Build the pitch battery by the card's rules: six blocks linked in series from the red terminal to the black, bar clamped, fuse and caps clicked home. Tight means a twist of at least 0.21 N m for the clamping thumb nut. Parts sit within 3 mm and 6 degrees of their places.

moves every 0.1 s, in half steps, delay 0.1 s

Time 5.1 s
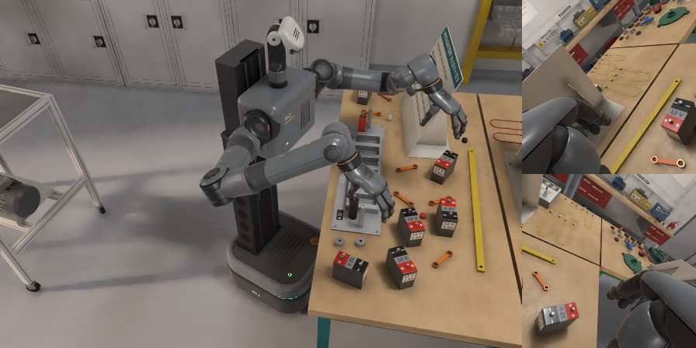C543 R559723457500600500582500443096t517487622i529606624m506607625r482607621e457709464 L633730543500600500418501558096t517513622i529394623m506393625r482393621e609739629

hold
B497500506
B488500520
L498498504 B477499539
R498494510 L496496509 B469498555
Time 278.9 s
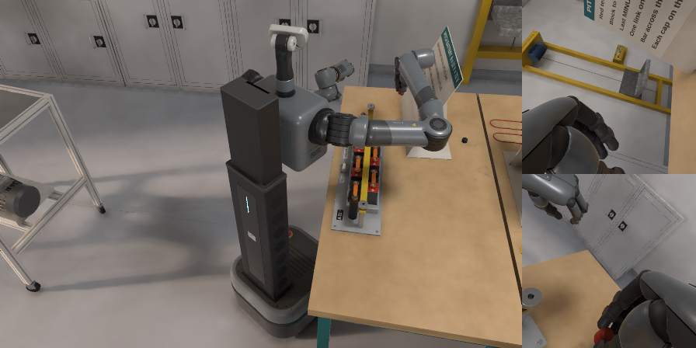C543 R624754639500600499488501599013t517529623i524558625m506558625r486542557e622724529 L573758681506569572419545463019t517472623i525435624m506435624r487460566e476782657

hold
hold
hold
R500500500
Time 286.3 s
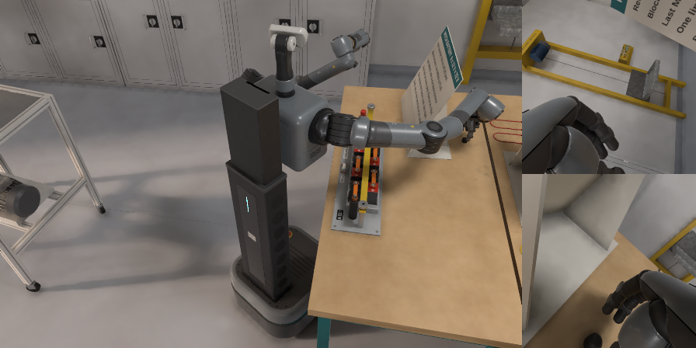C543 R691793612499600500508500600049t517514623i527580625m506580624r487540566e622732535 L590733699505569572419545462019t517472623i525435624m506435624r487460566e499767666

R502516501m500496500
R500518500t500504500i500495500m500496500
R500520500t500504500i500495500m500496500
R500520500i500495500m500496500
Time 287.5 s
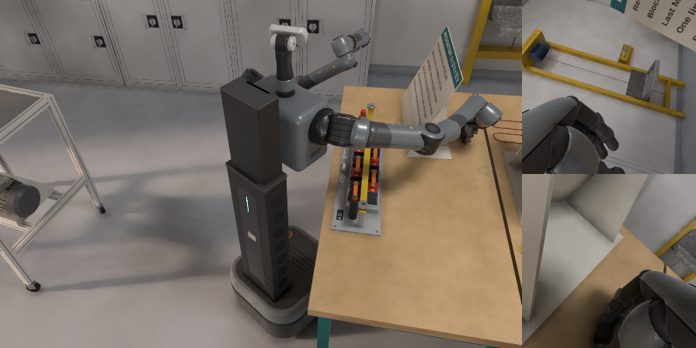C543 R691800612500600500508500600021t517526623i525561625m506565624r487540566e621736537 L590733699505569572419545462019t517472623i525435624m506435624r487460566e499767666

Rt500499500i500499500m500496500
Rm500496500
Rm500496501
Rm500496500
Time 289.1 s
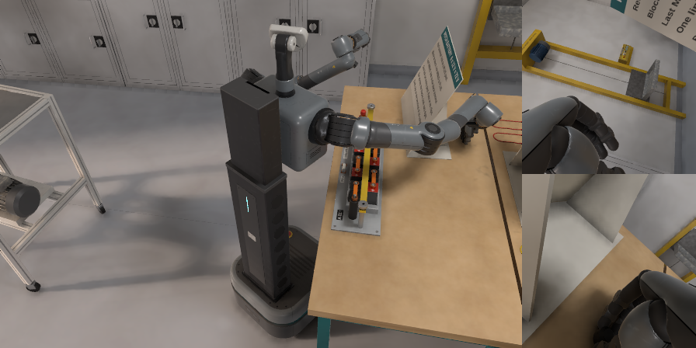C543 R691800612499600500508500600013t517528623i524558624m506556624r487540559e621736537 L590733699505569572419545462019t517472623i525435624m506435624r487460566e499767666

R498460499
R498444499
R500444500r500501499
R500462500
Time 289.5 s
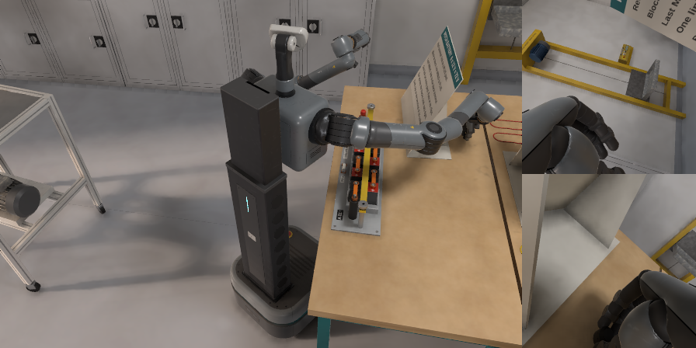C543 R691795612500600500508500600013t517528623i524558625m506556624r487541558e622733535 L590733699505569572419545462019t517472623i525435624m506435624r487460566e499767666

hold
hold
R500500500
hold
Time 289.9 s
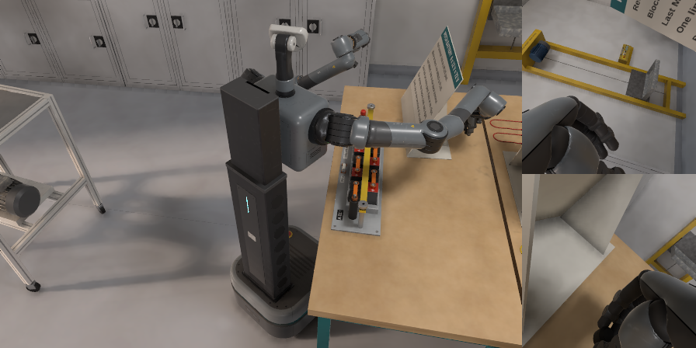C543 R691788612500600500508500600013t517528623i524558625m506556624r487542557e622731534 L590733699505569572419545462019t517472623i525435624m506435624r487460566e499767666

B495500494
B484500482
R498498495502502501500 B471501465
R497494488 L497492488 B459502451
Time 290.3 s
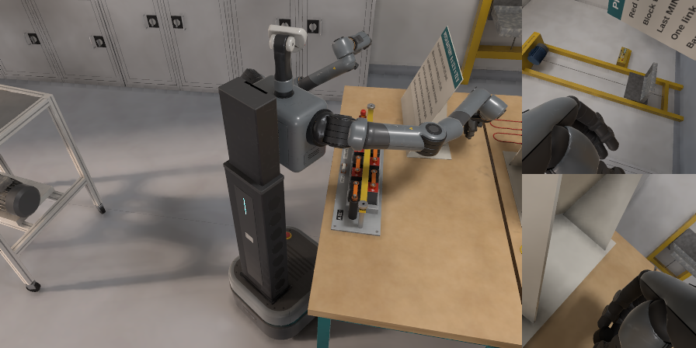C543 R690789604499600499511501599013t517528623i524558625m506556624r487542557e619731530 L592734695507570571418545465019t517472623i525435624m506435624r487460566e499767664

Rt502519494i499490496r500501500 B450503439
Rt502518495 B443503433
R498496499 B439504430
Ri499491497 B438504430
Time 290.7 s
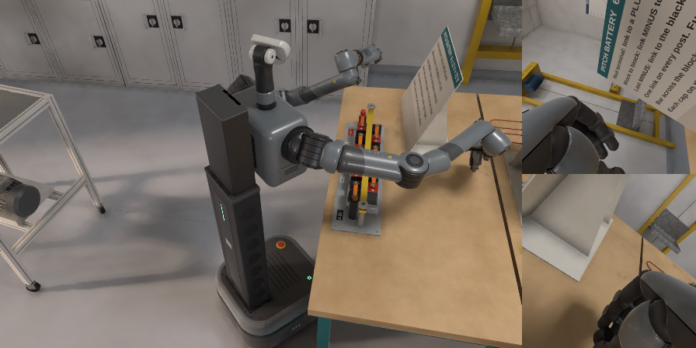C543 R677789551499600501530500595012t517528623i524558624m506556624r486543557e596731496 L597733659521569569413545481019t517472623i525435624m506435624r487460566e501767649

L497500501 B440504432
B446503438
B454502447
R501502507 B464502460
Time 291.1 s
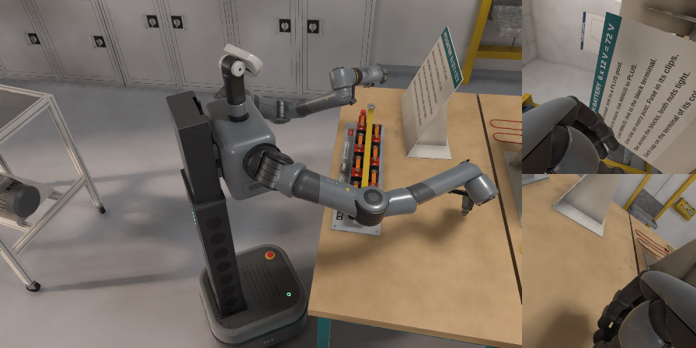C543 R651788500500600501549499587013t517528623i524558625m506556624r486543557e561731461 L595733621534569564411545499019t517472623i525435624m506435624r487460566e499767630

R503504508 B476501474
L504504506 B490501490
R505504509 L503504508
hold
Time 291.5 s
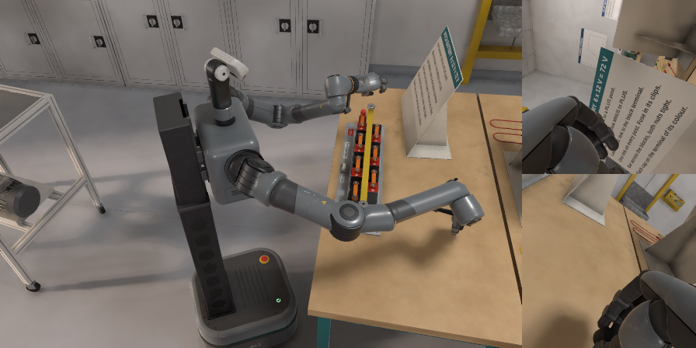C543 R640788485500600501554499584013t517528623i524558625m506556624r486543557e543731448 L592733609538569562411546504019t517472623i525435624m506435624r487460566e497767623

R503502503
L497496497
hold
hold
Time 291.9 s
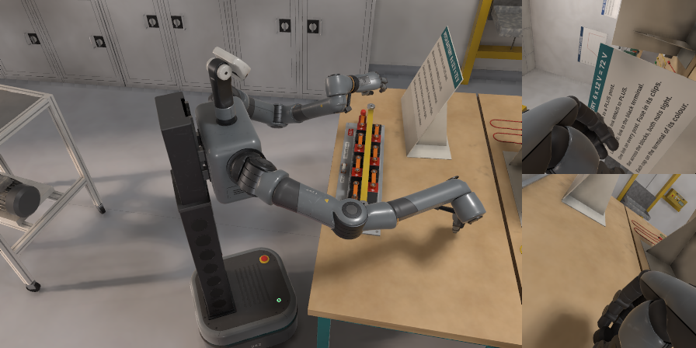C543 R641788486499600501554500584013t517528623i524558625m506556624r486543557e544731450 L592733610538569561411545504019t517472623i525435624m506435624r487460566e496767623

hold
hold
hold
R475488507500488500500 B500500500
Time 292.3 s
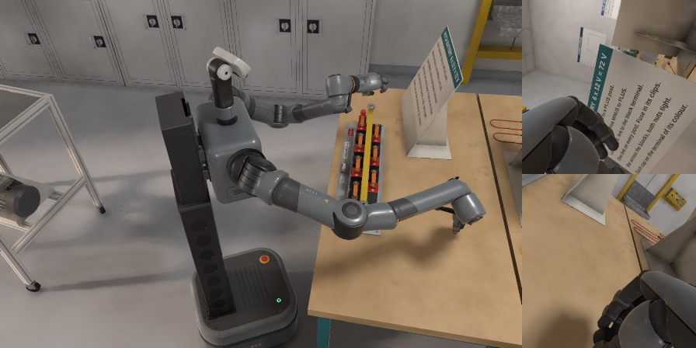C543 R642788486499600501554500584013t517528623i524558625m506556624r486543557e544731449 L593733610538569561411545504019t517472623i525435624m506435624r487460566e497767623

R449478517500476500500
R422466525500462500500t501519494i499490496
R403458532500452500500t502521493i499488495m500491496
R393454534499446502500t502524492i499487495m500490496
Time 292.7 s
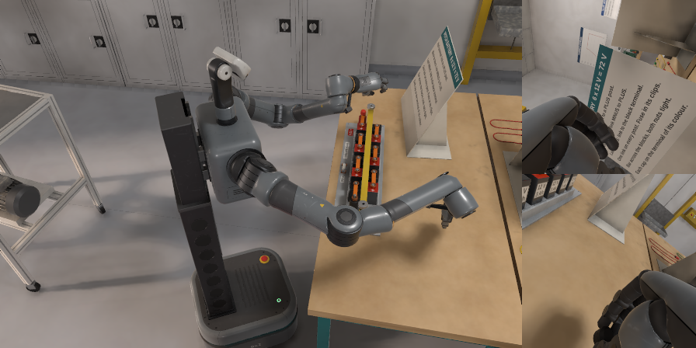C543 R629783490500600500536500593012t517528623i524558625m506556624r486543557e540730442 L593733610538569561411545504019t517472623i525435624m506435624r487460566e497767623

R388456536499446502500t503525491m500489495e469472460
R388458536501444503500i499487495e470470465
R388460536501444503500
R388460536501444503500
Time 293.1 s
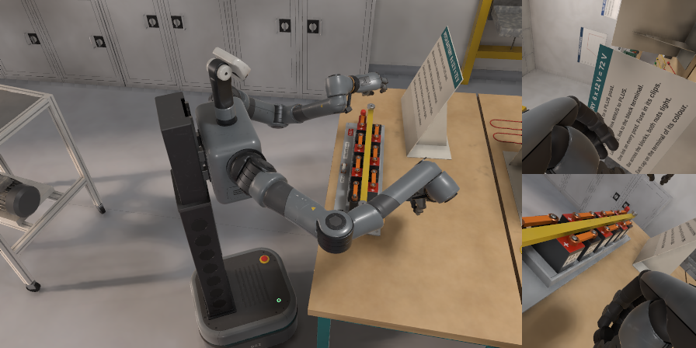C543 R606774497500600500496500600012t517529623i525558625m506556625r486543557e533724433 L593733610538569561411545504019t517472623i525435624m506435624r487460566e497767623

R387460538501444503500
R387464538499444502500
R387468538499444502500
R386476537499442502500
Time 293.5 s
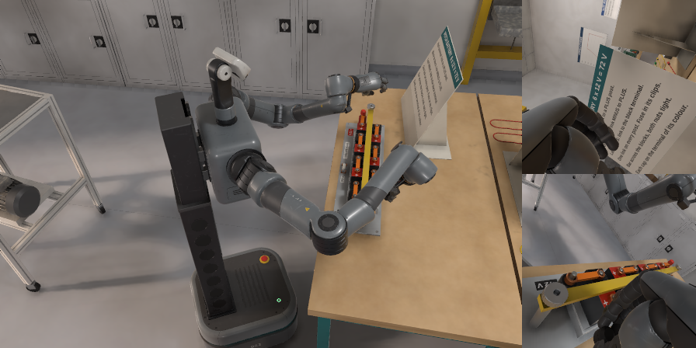C543 R585767504500600500462500592012t517529623i525558625m506556625r486543557e528720429 L593733610538569561411545504019t517472623i525435624m506435624r487460566e497767623

R390486537501444503500e504494502
R416506529500458504500e503498503
R444520517499472502500
R472518510t502521493i499488495m500490495
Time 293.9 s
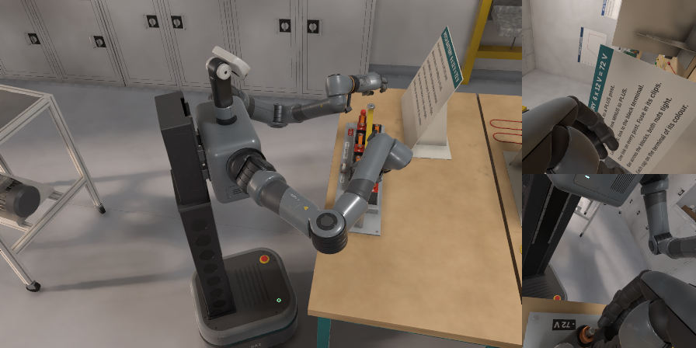C543 R562765512500600500429500570012t517529623i525558625m506556625r486543557e528719429 L592733610538569561411545504019t517472623i525435624m506435624r487460566e497767623

R490508502501496503500t502516495i499490496m500493496
hold
Rt502517495m500493497
hold
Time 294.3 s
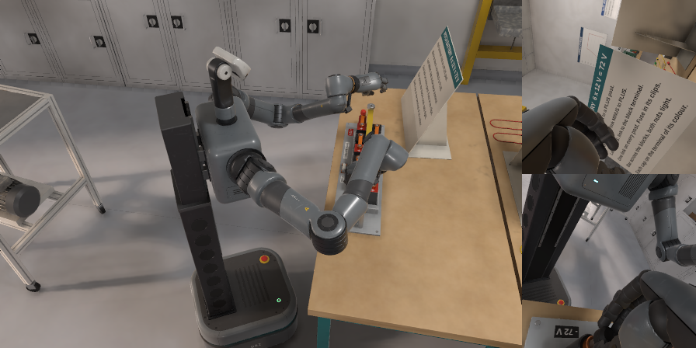C543 R560767512499600500426499567012t517528623i524558624m506556624r486543557e528720429 L593733610538569561411545504019t517472623i525435624m506435624r487460566e497767623

R499508502
R497518501
R497526501
R499526502
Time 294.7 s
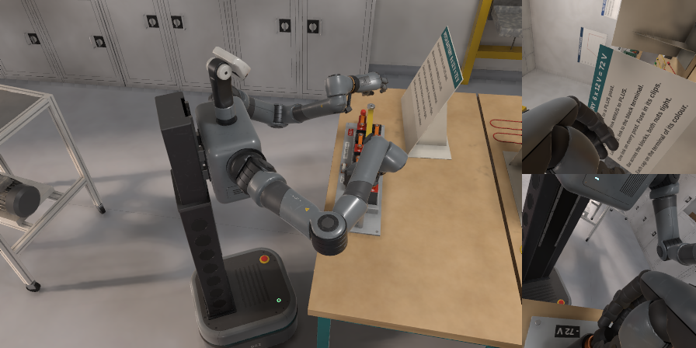C543 R559769513499600500426499567012t517528623i525558624m506557625r486543557e528721429 L593733610538569561411545504019t517472623i525435624m506435624r487460566e497767623

R499524502
R498524499t502520494i499489496m500491496
R498516499t502518495m500492497
Rt502521493i499489496m500492496
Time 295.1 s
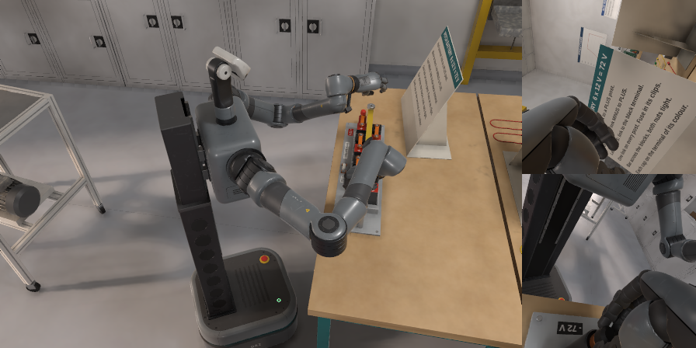C543 R560773513499600500426499568011t517528623i524557624m506556624r486543557e528722429 L592733610538569561411545504019t517472623i525435624m506435624r487460566e497767623

Rt503524492i499488496m500491496
R499512497t503525491
Rt502519494i499491497m500493497
Rt501506499i500497499m500497499
R499510497t500499500i500501500m500501500
Rt500499500
R499508497t500499500i500502500m500502500
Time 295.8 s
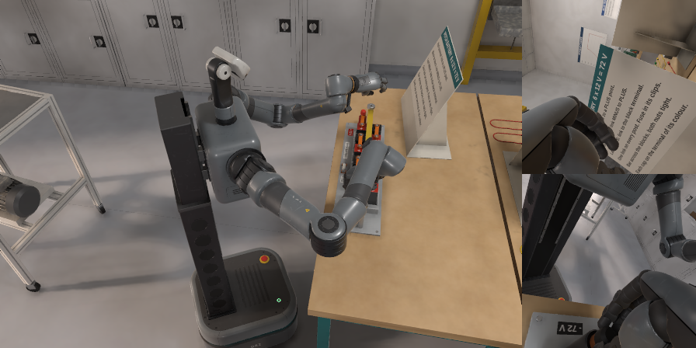C543 R559773513499600500426499567013t517527623i524558624m506556624r486543557e528722429 L592733610538569561411545504019t517472623i525435624m506435624r487460566e497767623

R499504497t500497500i500502500m500503500
R499500497t500494500i501508499m500508500r500499501
R499482497t500487500i501514500m500519500r500499505
R503460499500502500500t500479500i502518500m500523500r500497506
